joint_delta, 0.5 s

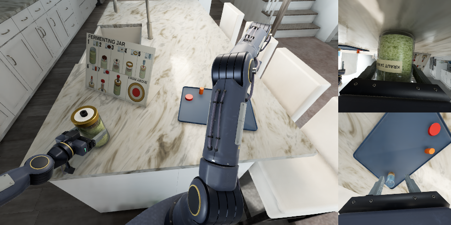R joints 28 37 -54 46 22 89 15, 369 -667 148, 0 0 -100, 99 15 0, 58. L joints 37 54 56 116 -3 -12 -68, 534 1 81, 58 -74 -34, 79 61 0, 94. Torso joints 520. Base. Head -34 48. Camera 39 -45 617, 55 -37 -75, -56 -83 0

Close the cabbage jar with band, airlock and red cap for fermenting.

R631568542369547532455500 L497501499498501501500491 B500500500 E501500
